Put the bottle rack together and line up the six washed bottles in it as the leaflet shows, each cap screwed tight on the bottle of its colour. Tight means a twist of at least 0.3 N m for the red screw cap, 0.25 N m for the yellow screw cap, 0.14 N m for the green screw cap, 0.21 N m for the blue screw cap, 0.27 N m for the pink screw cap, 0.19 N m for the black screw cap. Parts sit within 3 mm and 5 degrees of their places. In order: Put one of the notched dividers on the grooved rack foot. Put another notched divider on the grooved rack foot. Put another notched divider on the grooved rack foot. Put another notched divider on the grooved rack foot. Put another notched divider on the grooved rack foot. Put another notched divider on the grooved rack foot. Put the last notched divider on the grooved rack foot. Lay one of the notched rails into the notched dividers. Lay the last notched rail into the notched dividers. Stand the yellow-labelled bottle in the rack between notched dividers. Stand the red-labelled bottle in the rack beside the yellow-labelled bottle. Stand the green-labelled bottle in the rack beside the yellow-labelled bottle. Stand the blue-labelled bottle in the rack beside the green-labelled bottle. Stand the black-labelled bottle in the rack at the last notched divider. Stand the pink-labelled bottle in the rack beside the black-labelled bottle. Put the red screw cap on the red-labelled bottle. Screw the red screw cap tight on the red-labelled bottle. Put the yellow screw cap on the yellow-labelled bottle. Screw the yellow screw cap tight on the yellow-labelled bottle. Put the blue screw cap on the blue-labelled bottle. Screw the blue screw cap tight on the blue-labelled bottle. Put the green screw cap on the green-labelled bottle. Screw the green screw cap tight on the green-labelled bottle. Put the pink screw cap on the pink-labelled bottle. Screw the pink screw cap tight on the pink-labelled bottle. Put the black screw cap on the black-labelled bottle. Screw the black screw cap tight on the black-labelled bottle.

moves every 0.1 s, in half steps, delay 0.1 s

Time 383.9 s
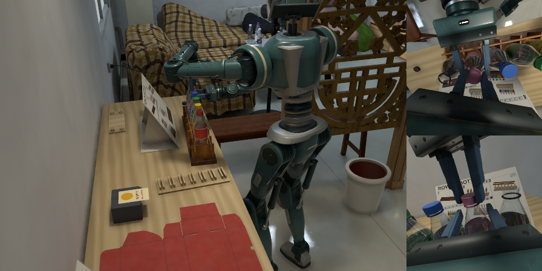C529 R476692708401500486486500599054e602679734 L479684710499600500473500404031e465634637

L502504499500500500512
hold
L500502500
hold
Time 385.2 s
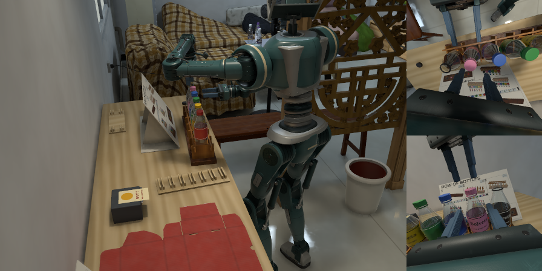C529 R501690711400500495495500600054e623676744 L470675704499600500473500404043e463630630

R610484507500524500500e587494511 L416512443
R610482507500524500500e589496502 L417510445
R612484506501524502500e588496495 L423508448
R609484506501522502500 L442502461
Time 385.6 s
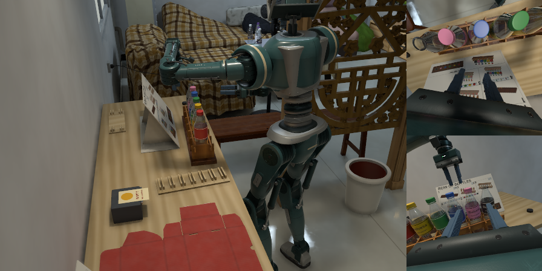C529 R524687712401501512512500599054e642675745 L453677692499600500473500404043e462631618

R600484505501520502500 L462500472
R578486504498514501500 L481500487
R552492502498508501500 L493500495
R525496502
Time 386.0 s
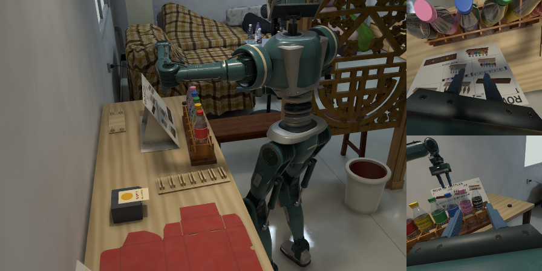C529 R541684713403501522522500597054e656672742 L447677689499600500473500404043e462631615

hold
hold
hold
B503498496
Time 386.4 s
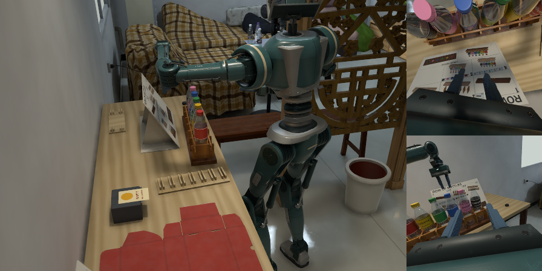C529 R542684713403500523523500597054e657672742 L447677689499600500473500404043e462630615

B513493483
B526485465
B539477449
R501502507500500500500 B547471439
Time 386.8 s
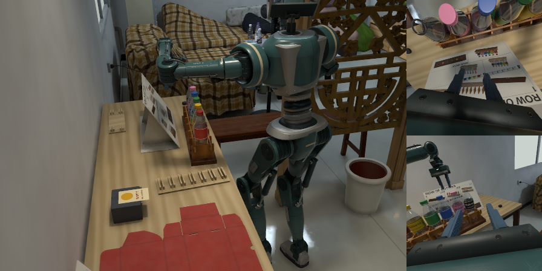C529 R547684728405500532532500595054e665672746 L451677712499600501464501407043e459630638

B550469434
B548471436
B542475443
B532481456
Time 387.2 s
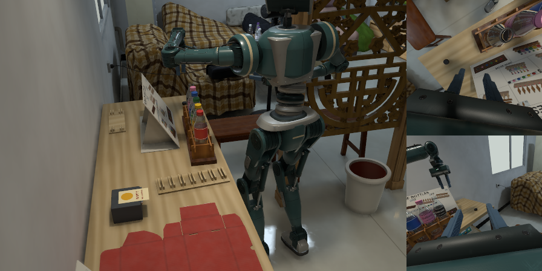C529 R563684759413500548548500587054e682672755 L466677761499600500447500415043e459630686

B519488474
hold
hold
hold
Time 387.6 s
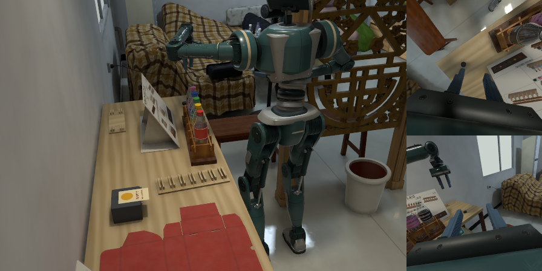C529 R568684765415500552552500585054e687672756 L471677772499600500444500417043e461630698

hold
hold
hold
hold
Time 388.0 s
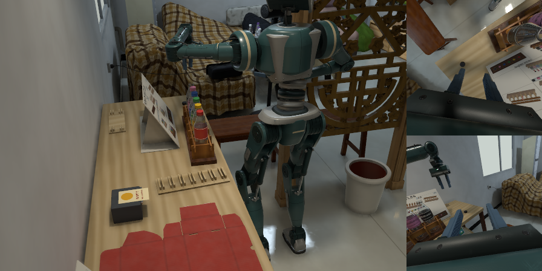C529 R568684765415500552552500585054e686672756 L471677772499600501444500417043e461630698

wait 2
R500508500e500508500 L500508500e500508500
R500522500e500522500 L500522500e500522500
R500538500e500538500 L500538500e500538500
R500550500e499546498 L500550500e500546500
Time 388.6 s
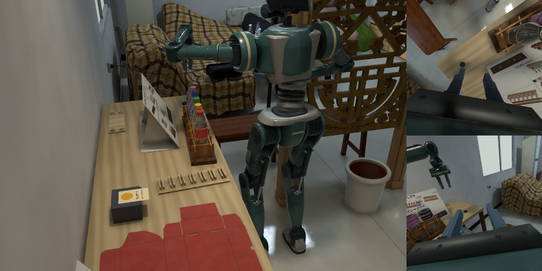C529 R568688765415500552552500585054e686676756 L471681772499600501444500417043e461635698

R500554500e500548497 L500554500e500548500
R500548500e500546497 L500548500e500546500
R500544500e500544500 L500544500e500544500
R500538500e500540503 L500538500e500540500
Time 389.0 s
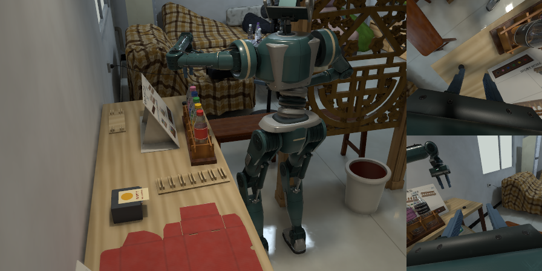C529 R568699765415500552552500585054e686686756 L471692772499600501444500417043e461645698

R500524500e501532504 L500524500e500532500
hold
hold
hold
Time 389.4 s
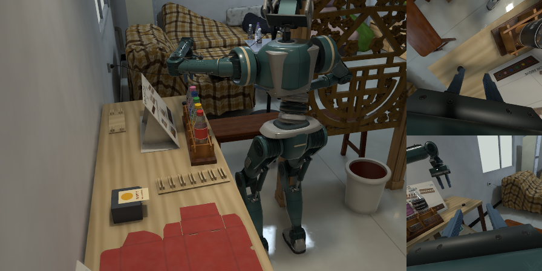C529 R568702765415500552552500585054e686690756 L471695772499600501444500417043e461649698

hold
hold
L498482501500496500510
L498460501500486500500
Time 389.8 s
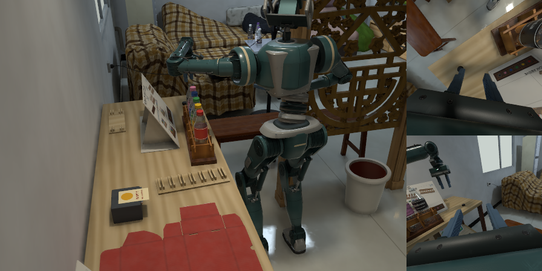C529 R568702765415500552552500585054e686690756 L471695772499600500444500417043e461648698

L498440504499466498500
L497434503497446500500
L495430504496430501500
L495432504493420501500
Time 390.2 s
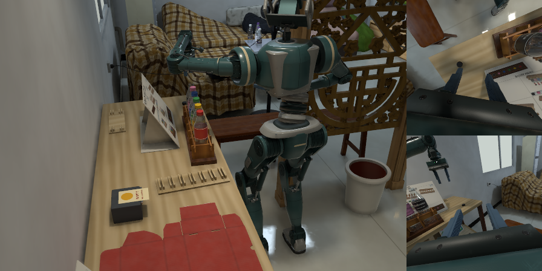C529 R568702765415500552552500585054e686690756 L470680772500600499477499403053e462644701

L495434504493416501500e510456521
L495436504493416501500e511436512
L493436501493416504500e514426509
R500500500 L491436502491418505500e519430513
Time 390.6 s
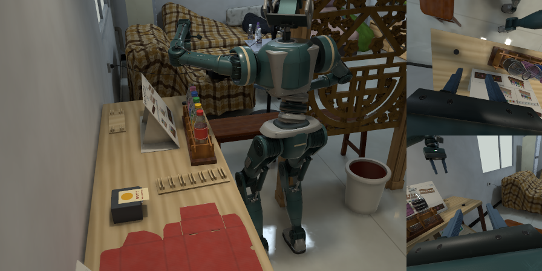C529 R568702765415500552552500585054e686690756 L469666773501600494537494407053e464632705

L489440502491422505500e522434513
L484450503493426504500e523440514
L477474504494432505500e518462511
L471500504494436505500
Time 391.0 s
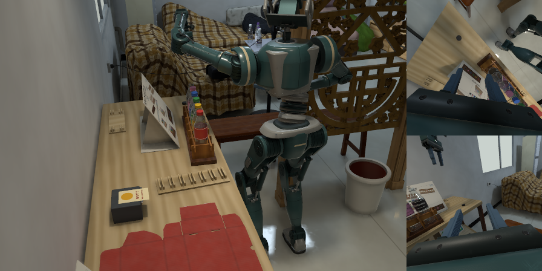C529 R568702765415500552552500585054e686690756 L466656774503599489580492441053e469621707

L473528505492434507500
L474546510492426509500
L479554516494420511500
L484556522494418511500
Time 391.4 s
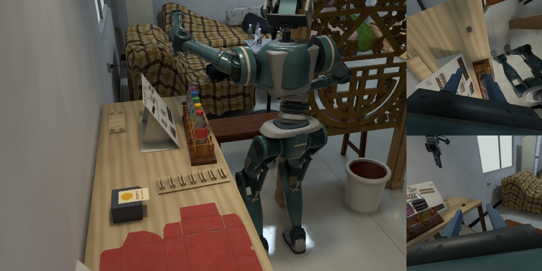C529 R568702765415500552552500585054e686690756 L460664776504599486599495490053e470624711

L490556528495418512500e512516529
L495556534496418514500e516512531
L500552537499418514500
L502552538501418513500
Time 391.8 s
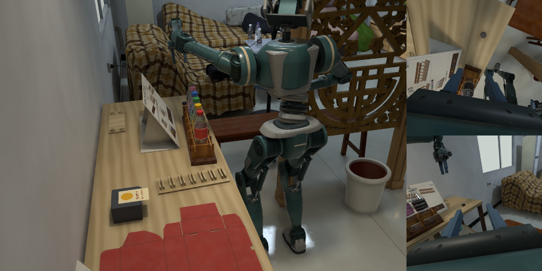C529 R568702765415500552552500585054e686690756 L459676782504599485587504548053e473627718

L502554538501416513500
L502554536501416513500
L504556531502418511500
L502558527505418512500
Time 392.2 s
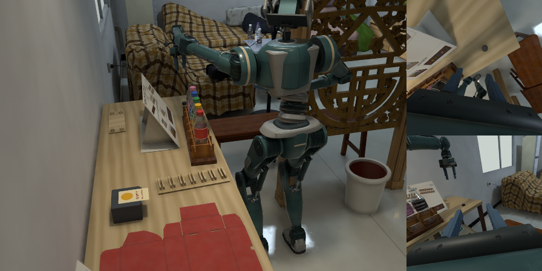C529 R568702765415500552552500585054e686690756 L460687790503599487544510590053e476633724

L502560520505416512500
L501560513505416512500
L499562508505418509500e493522492
L497564503507418508500e489520491
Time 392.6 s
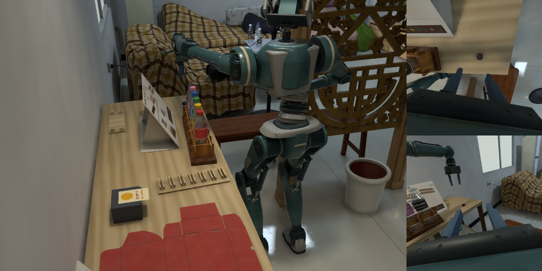C529 R568702765415500552552500585054e686690756 L460700793502600492484508598053e476639725

L497564500507416508500e489516488
L499564498505416506500
L500562500505416503500
L500566500505418503500
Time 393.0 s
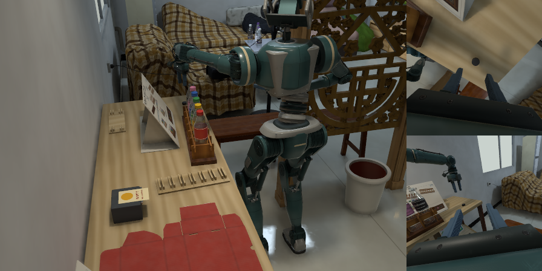C529 R568702765415500552552500585054e686690756 L460714793501600497430503571053e474643723

L500572500505426503500
L500576500503438503500
L500566500501462502500
L500548500
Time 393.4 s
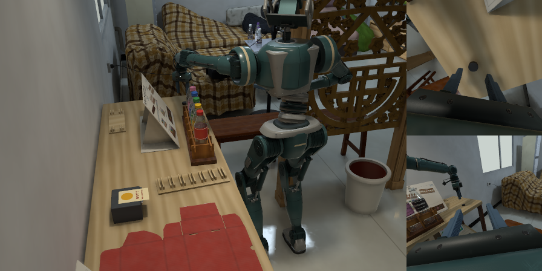C529 R568702765415500552552500585054e686690756 L460729793500600499406500535053e475651724

L500524500
hold
hold
L500500500500500500500
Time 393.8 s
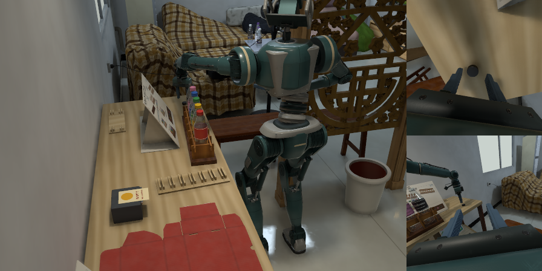C529 R568702765415500552552500585054e686690756 L460732793500600500406500534053e476653724

L500502500
L504510505
L507520508e513506515
L507532508
L502538506
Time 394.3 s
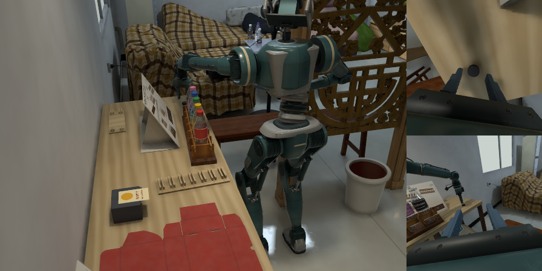C529 R568702765415500552552500585054e686690756 L460735794500600500406500534053e478655727

L503536503
L500528500
L500514500
hold
